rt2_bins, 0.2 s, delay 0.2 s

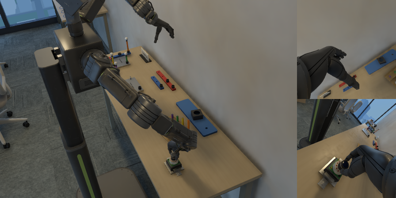R 295 -404 74, -1 1 -100, -12 99 1, 11, tips 11 23 104, 15 55 106, 5 38 58, -8 35 52, -18 34 47. L 474 -16 482, 0 0 -100, -100 0 0, 81, tips 13 10 103, 18 -89 104, 3 -90 105, -11 -90 102, -24 -88 86. Base. Camera -116 -1227 1079, 29 76 -58, 90 -42 -9

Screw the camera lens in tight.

0 128 128 128 128 128 128 196 128 125 128 129 131 128 128 128 128 128 128 128 128 128 128 128 128 128 128 128 128 0 128 128 128 128 128 128 128 128 128 128 128 128 128 128 128 128 128 128
